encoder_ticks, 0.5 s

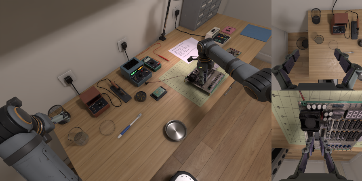R joints 34 37 43 23 -98 -28, 452 -548 59, -26 -1 -97, 4 -100 0, 20. L joints 39 0 95 0 -109 0, 635 217 304, 42 0 -91, 0 -100 0, 106. Torso joints 749. Camera 292 88 730, 48 -35 -80, -68 -73 -9
2434,2465,2541,2310,938,1728,20,2497,2051,3124,2053,808,2050,106,749

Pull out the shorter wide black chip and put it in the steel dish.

2426,2465,2537,2313,949,1722,20,2497,2050,3123,2051,808,2049,106,749
